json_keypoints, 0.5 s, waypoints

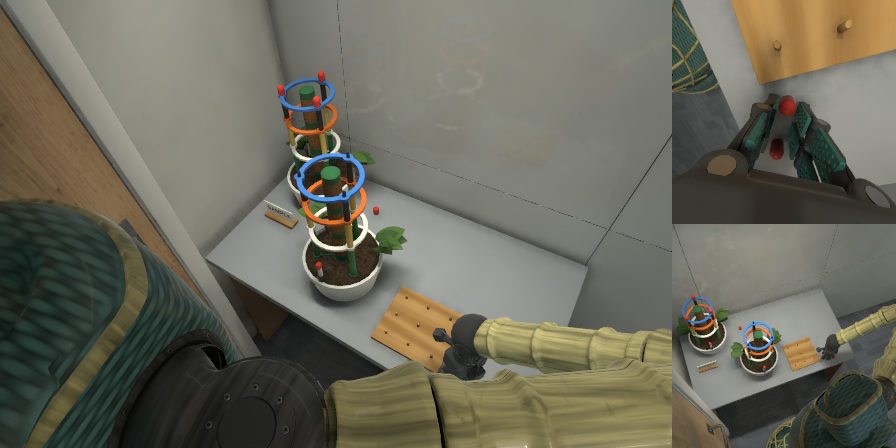R 435 -401 24, 0 0 -100, 74 -68 0, 24. Base. Camera 37 -346 1051, 56 30 -77, 37 -93 -10
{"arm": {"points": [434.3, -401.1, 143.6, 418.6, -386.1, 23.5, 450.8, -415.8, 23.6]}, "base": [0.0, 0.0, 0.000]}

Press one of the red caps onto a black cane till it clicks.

{"arm": {"points": [434.3, -400.9, 178.6, 427.3, -394.2, 58.6, 442.1, -407.7, 58.6]}, "base": [-0.1, 0.0, -0.001]}
